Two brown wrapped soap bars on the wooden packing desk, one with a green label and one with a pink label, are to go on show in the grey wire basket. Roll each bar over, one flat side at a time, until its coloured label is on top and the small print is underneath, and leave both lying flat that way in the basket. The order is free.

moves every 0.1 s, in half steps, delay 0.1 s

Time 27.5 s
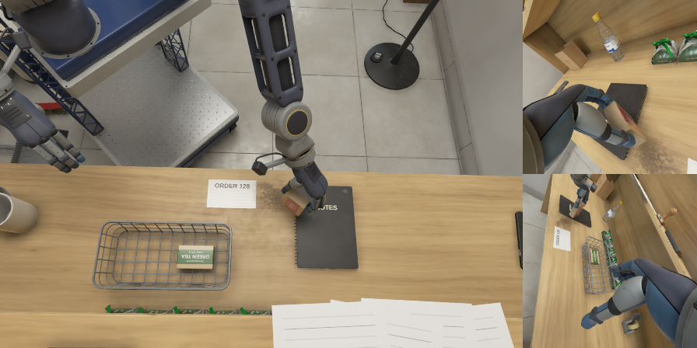C571 R416639312500600500570500428080t513490603i518589604m503590605r489590602e394530381 L530678295484597480422500562050t513502605i520439605m505439605r491464547e493578377

L478506512500536500500
L480506512500538502500
L480506510500538500500e508506502
L482506510500538500500e514508508
L484506510500536500500e510510502
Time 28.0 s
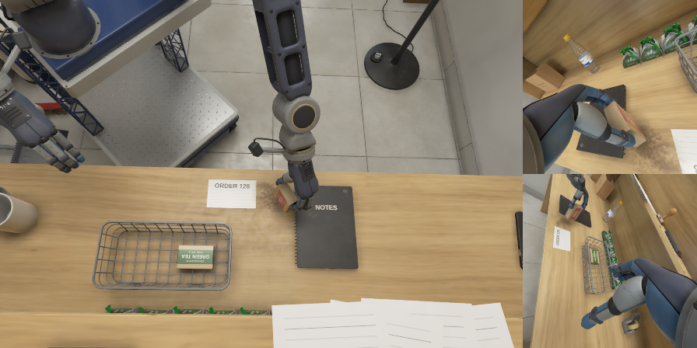C571 R416639312500600500570500428080t513490603i518589604m503590605r489590602e394530381 L524680298478597487448500585050t513502605i520439605m505439605r491464547e497579380

L482504508500536500500
L480504508500538500500
L480506510500538500500
L482506510500536502500
L484504508500534500500
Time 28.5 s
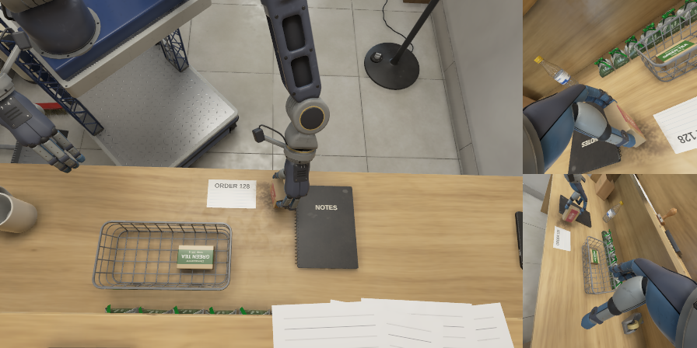C571 R416639312500600500570500428080t513490603i518589604m503590605r489590602e394530380 L519682300475597495481500598050t513502605i520439605m505439605r491464547e499582380

L484504508500530500500
L488502506500522500500
L494500504500512500500
hold
hold
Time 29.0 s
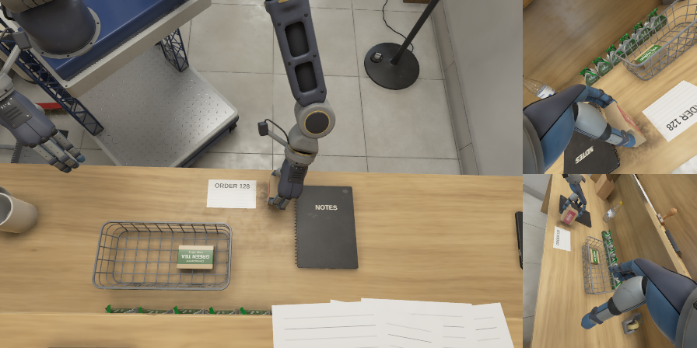C571 R416639312500600500570500428080t513490603i518589604m503590605r489590602e394530380 L517684302474597501502500600050t513502605i520439605m505439605r491464547e500585379

hold
hold
hold
L498496500
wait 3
L498504494498498500500
L498512486496498498500t501472500i498517496
L498516488496498498500
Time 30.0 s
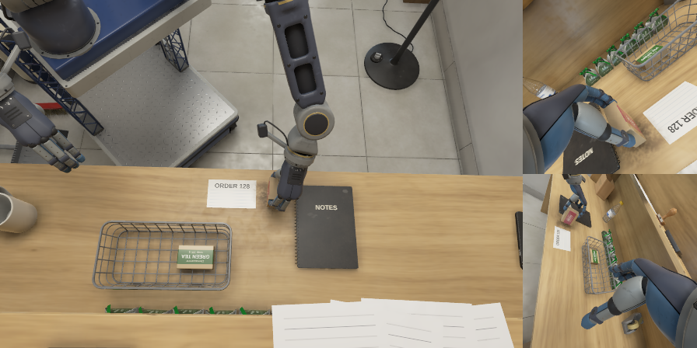C571 R416639312500600500570500428080t513490603i518589604m503590605r489590602e394530380 L516684300474597500501501600050t513502605i520439605m505439605r491464547e500585379

L498518496
L500516500
L500510500
L500504502
Lm499515494
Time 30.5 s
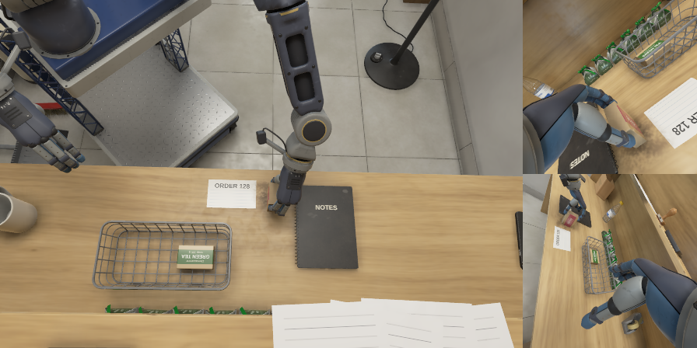C571 R416639312500600500570500428080t513490603i518589604m503590605r489590602e394530380 L517689299475597498500502600050t513502605i520440606m505439605r491464547e502589378

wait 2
Lt501486501i499508498m500508498
Lt501500500i500501500m501500500
Lt500502500i500498500m500498500
Lt500503500i500496500m500496500
Lt500504499i500484499m500484499r500501502
Lt500504499i500468496m500470499r500502505
Lt500505499i500475498m500476499r500502506
Lt500503499i500488498m500487499r500501505
